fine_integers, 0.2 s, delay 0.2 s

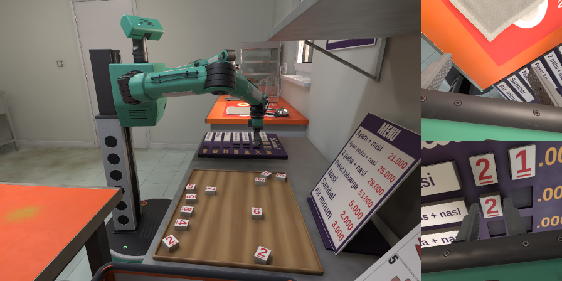R 624 -143 44, 0 0 -100, -12 -99 0, 34. L 520 242 254, 0 -1 -100, 56 -83 0, 110. Base. Camera 376 -1247 424, 2 95 -32, 100 -2 -2
62408,-14285,4375,-31335,1951,-8,3387,52041,24178,25402,29999,9186,-99,11000,0,0,0

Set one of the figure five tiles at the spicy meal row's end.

62261,-16322,6868,-31360,1408,13,3387,52029,24217,25400,30005,9189,-94,11000,0,-1,3
